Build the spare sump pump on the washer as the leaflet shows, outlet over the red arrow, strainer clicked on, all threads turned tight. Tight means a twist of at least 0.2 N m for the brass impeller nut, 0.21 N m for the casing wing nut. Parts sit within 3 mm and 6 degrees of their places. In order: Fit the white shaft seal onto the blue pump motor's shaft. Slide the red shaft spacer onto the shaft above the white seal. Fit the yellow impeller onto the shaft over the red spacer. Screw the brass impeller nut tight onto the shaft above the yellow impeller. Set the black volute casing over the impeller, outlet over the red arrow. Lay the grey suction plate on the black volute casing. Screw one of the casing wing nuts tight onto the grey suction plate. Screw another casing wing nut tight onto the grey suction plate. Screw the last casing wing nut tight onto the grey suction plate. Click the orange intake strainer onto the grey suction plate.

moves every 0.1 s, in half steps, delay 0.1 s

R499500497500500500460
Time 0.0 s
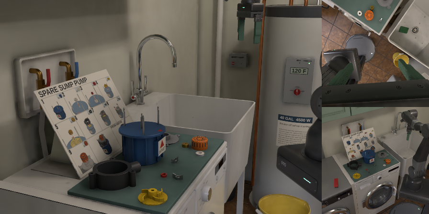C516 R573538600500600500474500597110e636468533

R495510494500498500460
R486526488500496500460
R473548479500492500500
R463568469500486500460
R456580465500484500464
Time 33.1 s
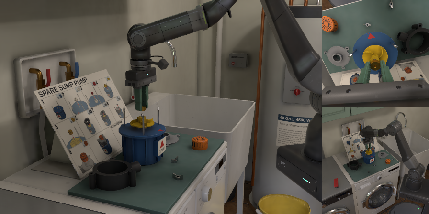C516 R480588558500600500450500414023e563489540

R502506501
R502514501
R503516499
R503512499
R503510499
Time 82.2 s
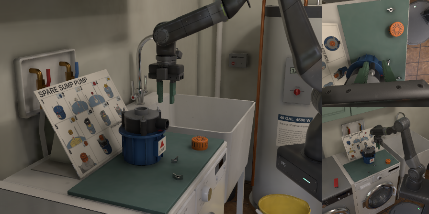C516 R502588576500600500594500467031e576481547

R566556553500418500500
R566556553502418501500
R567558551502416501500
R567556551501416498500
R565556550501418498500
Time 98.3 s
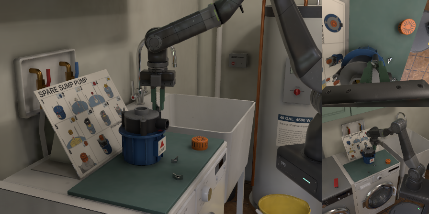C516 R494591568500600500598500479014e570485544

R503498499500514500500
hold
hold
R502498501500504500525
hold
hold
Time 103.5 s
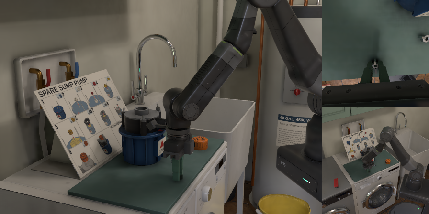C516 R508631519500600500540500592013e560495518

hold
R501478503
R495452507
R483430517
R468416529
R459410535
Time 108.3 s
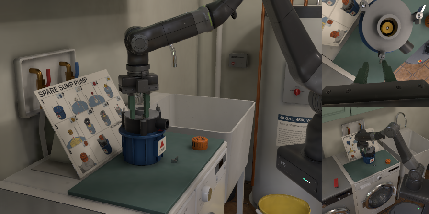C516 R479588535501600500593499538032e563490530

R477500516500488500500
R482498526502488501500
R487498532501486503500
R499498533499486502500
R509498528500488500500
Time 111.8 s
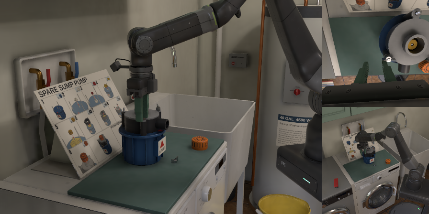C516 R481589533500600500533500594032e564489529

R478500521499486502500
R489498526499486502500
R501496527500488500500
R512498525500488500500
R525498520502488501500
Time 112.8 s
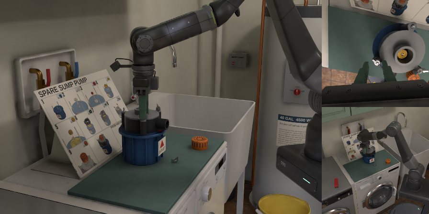C516 R484589540500600500509500600032e566487532

R513498475500488500500
R501500471500488500500
R489500473500486500500
R478500480500486500500
R471500489500488500500
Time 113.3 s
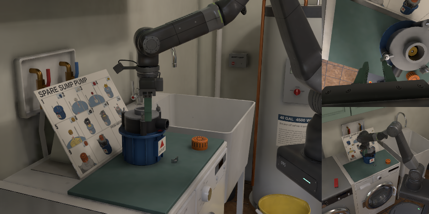C516 R486589534500600500497500600032e568486530

R467498499500488500500
R472498509500488500500
R480498518499486502500
R493498524499486502500
R502498528500488500500
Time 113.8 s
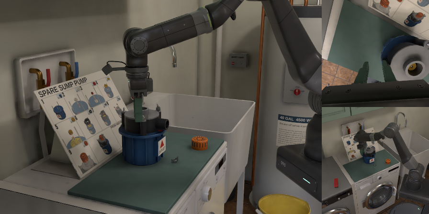C516 R479589534500600500485500599031e562490530

R517500529500488500500
R532500524500488500500
R531502519502490501500
R514508515
R499510509
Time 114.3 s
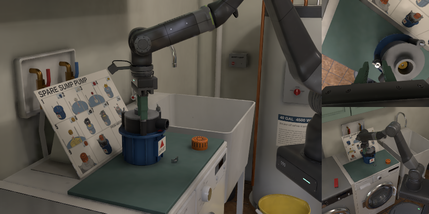C516 R483589541500600500474500597032e565488533

R495508504
hold
hold
hold
hold
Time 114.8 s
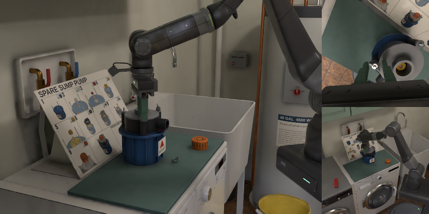C516 R482591542500600500473500596032e564489533

hold
R504498498
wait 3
R501498498500500500468
hold
hold
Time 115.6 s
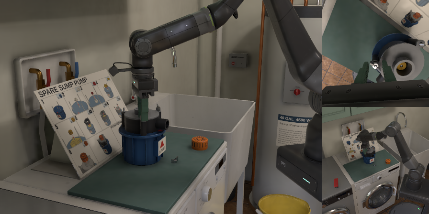C516 R482591541500600500473500596032e564489533

hold
hold
R503498499
R503498499500524500500
R503498499500570500500
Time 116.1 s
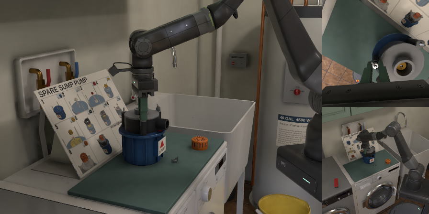C516 R482591541500600500476500597014e564489533

R503498499500600500500
R503498499500610500500
R503498499500610500500
R503498499500610500500
R503498499500612500500
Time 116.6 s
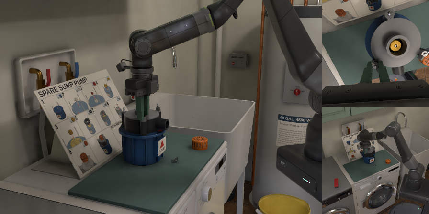C516 R482591542500600500564500577014e564489533

R501498498500612500500
R501498498500598500500
R501498498500578500500
R501498498500564500500
R501498498499558502500
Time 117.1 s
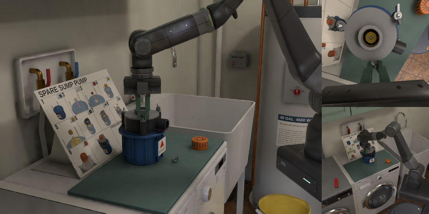C516 R482591542501600500600499500014e564489533

R501498498501544503500
R501498498502524501500
hold
hold
R501498498499502502525
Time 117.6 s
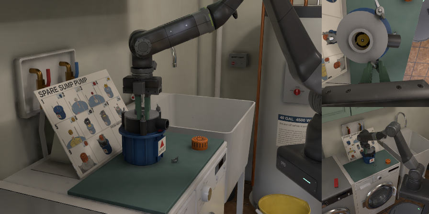C516 R482591542501600500597500476014e564489533

hold
hold
hold
hold
hold
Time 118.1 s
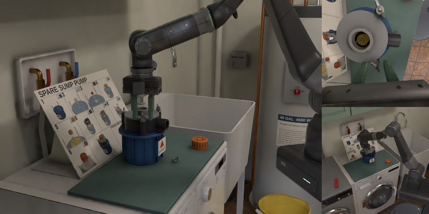C516 R482591541500600500597500475039e564489533

R504494501
R504476501503500499500
R507460500506496499508
R519458501515488496500
R532468503526480494500
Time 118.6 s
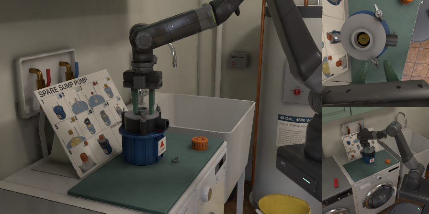C516 R483585542501600503597500477039e566487533

R538482505532476496500
R538494505534474497500
R540502506533470498500
R543514505533464501500
R548538509528450502500
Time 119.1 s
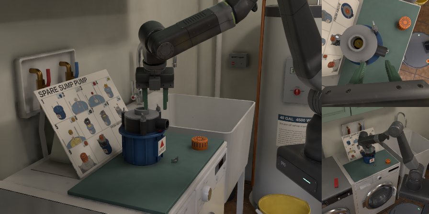C516 R493583543499595532600500503047e573483527

R550562513519436504500
R547578513510428502500
R545586512503428502500
R542586510500432500500
R540580509500436500500
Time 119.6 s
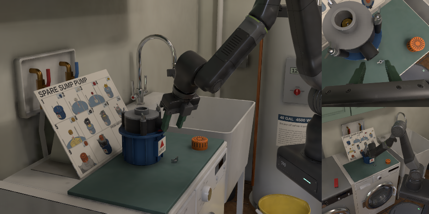C516 R505602546474589536580499560047e579480527

R533566506499446502500
R527550504497460501500
R518530503498478499500
R507510500498492499500
hold
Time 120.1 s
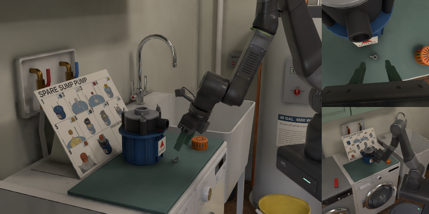C516 R512616547463590524552499585047e574482534

R500498500
hold
R501500503
R497510505
R491522506
R486532510
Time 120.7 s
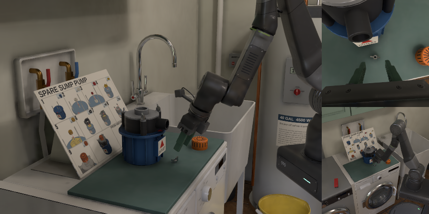C516 R512617547463590523552499585047e572483535

R483538510
R486536510
R490528508
R493522507
R492520504
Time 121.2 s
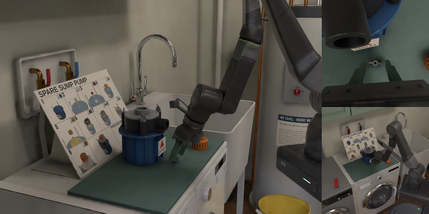C516 R508627550463590523552499585047e562490539

R495514504
hold
hold
R503498499499500502460
R503498499500500500460
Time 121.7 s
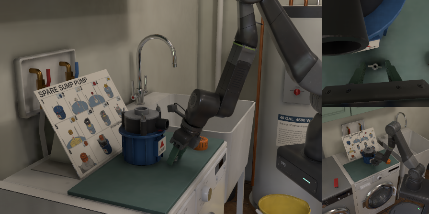C516 R506630550463590523552500585047e559492541

R503498499500500500460
R501498498500500500460
R503500499500500500490
R501500498500500500490
R502498501500500500490
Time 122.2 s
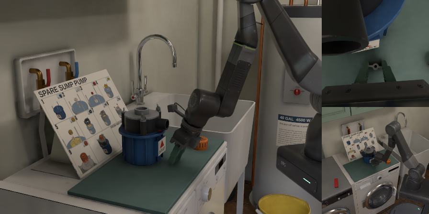C516 R506630550463590523552500585030e559492541

hold
R503498499
hold
hold
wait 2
R509478494
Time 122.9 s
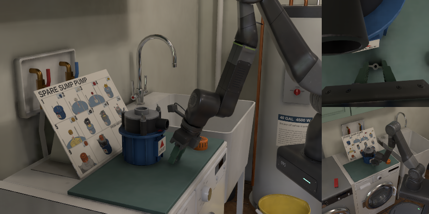C516 R506630550463590523552500585030e559492541

R517454490
R523430484
R523416484502502501500
R511412491
R494418498
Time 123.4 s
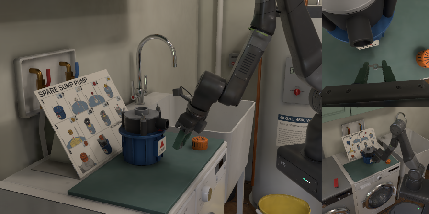C516 R510614547462590523552500585030e573483535

R483418503
R474408506
R464404507
R448412515
R431428525500500500500
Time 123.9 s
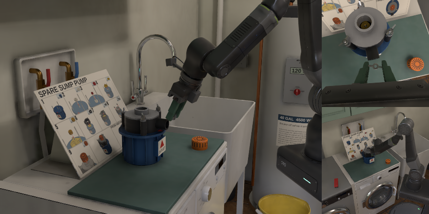C516 R503590549463590523553500585030e591474532

R414454536
R407476540
R403492542
R404496543
R411498541
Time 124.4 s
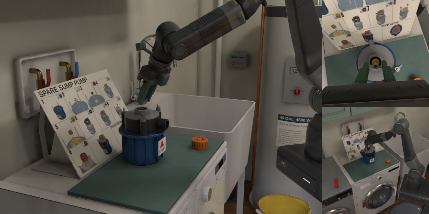C516 R479581559463590523553500585030e580479535

R426502534
R454510521
R479514510
R496508502
hold
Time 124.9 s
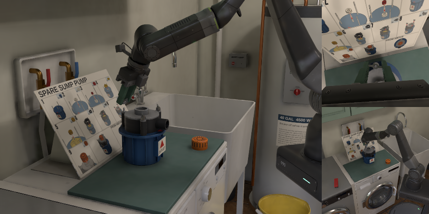C516 R464584565463590523552500585030e566487538

hold
hold
R503506499
R504512498
R504512498
R503508499
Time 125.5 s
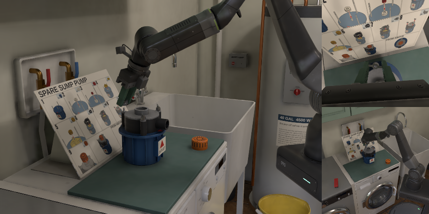C516 R464585565463590523553500585030e566487538

R503508499
R503510499
R503510499
R503512499500504500500
R503506499500522500500
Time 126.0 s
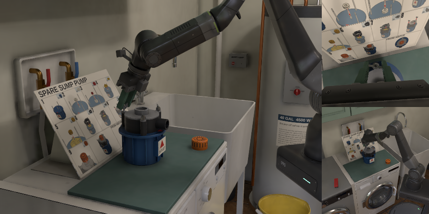C516 R464588565462590523552500585030e564488538

R503500499500544500500
R506498499501554498500
R504498498500552500500
R504498498500532500500
hold
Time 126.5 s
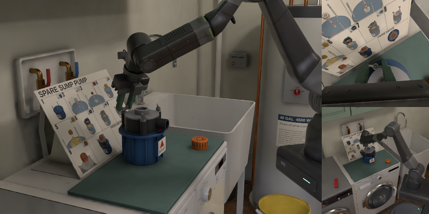C516 R465589565473590535580500560030e560492535

hold
R504498498500500500513
hold
hold
hold
R501498498498496499500
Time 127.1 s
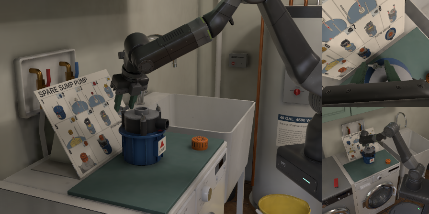C516 R465589565475590536582500557043e559492535

R500500500490470490500
R500500500483444483500
R500498500480432479500
R499500497483430476500
R502500497487430474500
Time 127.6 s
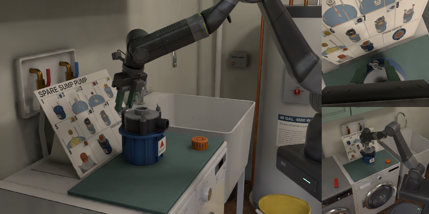C516 R464589565477596515553499585043e559493540

R504500498489430470500
R507500497494428469500
R504500501498432472500
R489492512500454483500
R472486522500476493500
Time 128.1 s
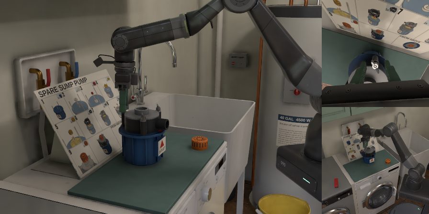C516 R465590565497600500496499600043e551499543

R473488525500486500500
R480494522500490500500
R493498524500490500500
R503498527502488501500
R516498526502488501500
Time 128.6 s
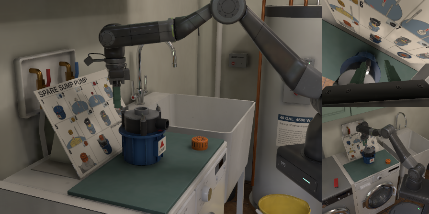C516 R459588571501600500480500598044e545506547

R525498520502490501500
R532498510500490500500
R536498501500488500500
R531498490500486500500
R524498480500488500500
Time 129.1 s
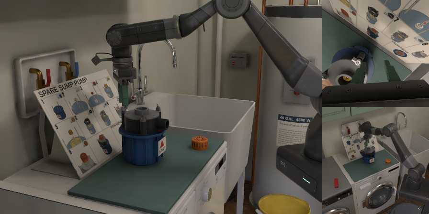C516 R465588575500600500469500595043e549502549

R511500474500488500500
R502498470500488500500
R488498468500488500500
R477498470500488500500
R469498478500488500500
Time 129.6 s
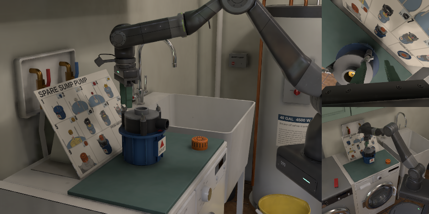C516 R466588569500600500459500591043e551500546

R463498487500488500500
R468500500500488500500
R474500509499488502500
R485498519499490502500
R495498525499490502500
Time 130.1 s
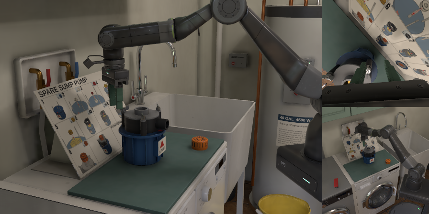C516 R458588567501600500448500585044e545507545

R507498529502488501500
R518498527502488501500
R528498519500488500500
R532496513500488500500
R532498503500488500500
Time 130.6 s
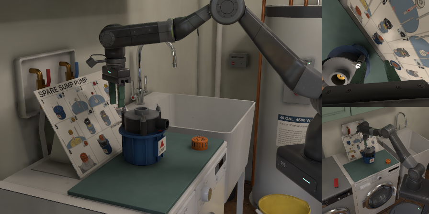C516 R459589573500600500439500579043e546506548

R528498491500488500500
R519498479500488500500
R511498471501488498500
R500498466501488498500
R489498463500488500500
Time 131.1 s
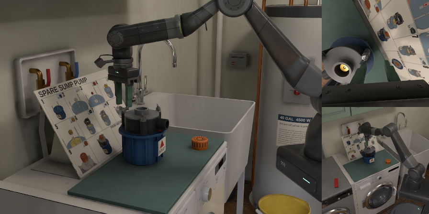C516 R465589571500600500431500572043e550501547

R480498466499488502500
R472498471499488502500
R469500486500488500500
R472500498500488500500
R480498511500488500500
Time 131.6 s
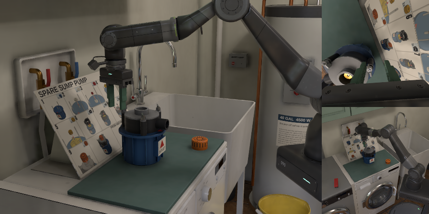C516 R459589564500600500423500564044e546505543

R485498521499488502500
R497498529499490502500
R507498532500490500500
R518498527502488501500
R526498523502488501500
